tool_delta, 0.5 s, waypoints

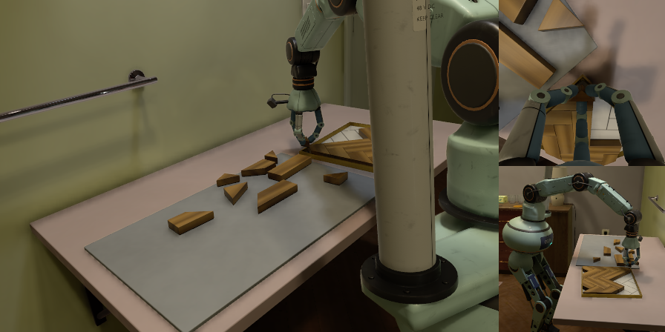R 123 425 1135, -2 100 -1, 44 2 90, 15, tips 0 -15 146, 13 7 146, -14 8 146. Base. Camera 478, -4 40 92, 100 9 0

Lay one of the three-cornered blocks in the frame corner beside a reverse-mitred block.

R500501508499500500486t500503499i494498497m506496497 B500500500
